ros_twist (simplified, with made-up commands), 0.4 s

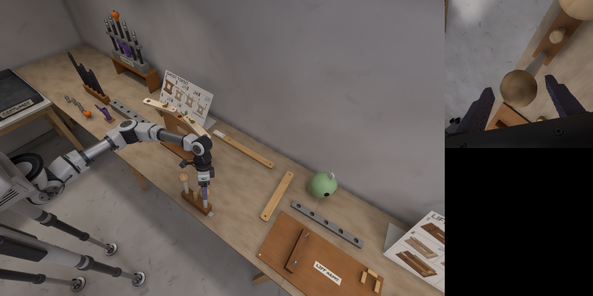R 627 -426 233, -30 -28 -91, 68 61 -41, 72. Base. Camera 338 -689 1050, 51 33 -79, 59 -81 5

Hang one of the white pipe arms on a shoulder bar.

twist: {linear: {x: -0.003, y: -0.003, z: -0.007}, angular: {x: 0.01, y: 0.00, z: 0.00}}
gripper: {position: 0.032}
cmd_vel: {linear: {x: 0.000, y: 0.000}, angular: {z: 0.000}}
